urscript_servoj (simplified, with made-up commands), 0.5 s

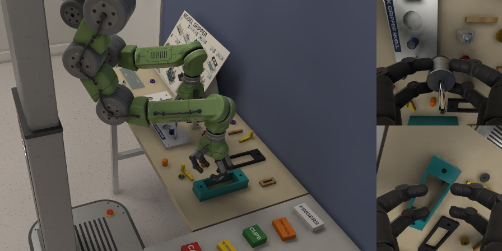R joints 33 -27 43 88 133 130 -21, 342 -368 85, 0 0 -100, -51 86 0, 28, tips 18 -21 131, 18 22 131, -18 22 131, -18 -22 131. L joints -41 3 23 80 131 134 -8, 402 -81 99, 1 -1 -100, 100 0 1, 18, tips 19 19 129, 18 -15 131, -18 -14 130, -18 17 131. Torso joints 816. Base. Camera -224 -1238 1050, 38 70 -60, 90 -42 8
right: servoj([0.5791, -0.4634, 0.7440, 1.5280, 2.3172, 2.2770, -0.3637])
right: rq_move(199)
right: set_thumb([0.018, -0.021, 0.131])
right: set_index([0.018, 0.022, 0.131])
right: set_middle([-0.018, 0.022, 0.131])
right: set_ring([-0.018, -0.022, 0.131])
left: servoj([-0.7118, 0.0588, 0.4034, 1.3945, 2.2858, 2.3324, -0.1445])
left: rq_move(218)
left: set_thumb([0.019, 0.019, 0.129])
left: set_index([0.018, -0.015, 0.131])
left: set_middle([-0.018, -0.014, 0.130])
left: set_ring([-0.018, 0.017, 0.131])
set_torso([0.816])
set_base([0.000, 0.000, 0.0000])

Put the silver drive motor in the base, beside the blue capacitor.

right: servoj([0.5780, -0.4590, 0.7418, 1.5242, 2.3172, 2.2748, -0.3614])
right: set_thumb([0.018, -0.022, 0.130])
right: set_index([0.018, 0.022, 0.130])
right: set_middle([-0.018, 0.021, 0.131])
left: servoj([-0.6834, -0.1883, 0.3776, 1.6012, 2.3442, 2.2340, -0.1096])
left: rq_move(248)
left: set_thumb([0.019, 0.015, 0.127])
left: set_index([0.018, -0.003, 0.124])
left: set_middle([-0.018, -0.004, 0.124])
left: set_ring([-0.018, 0.004, 0.124])
